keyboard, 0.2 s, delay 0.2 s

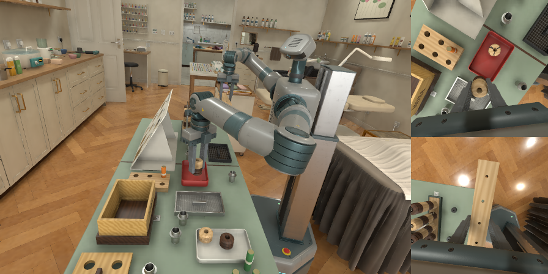R 158 392 1431, 0 100 0, 100 0 7, 50. L 8 481 765, 0 100 1, 73 -1 68, 40. Base. Camera 580, 4 42 91, 100 -9 0

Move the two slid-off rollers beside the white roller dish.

R> x10 L> d4 s48 x10
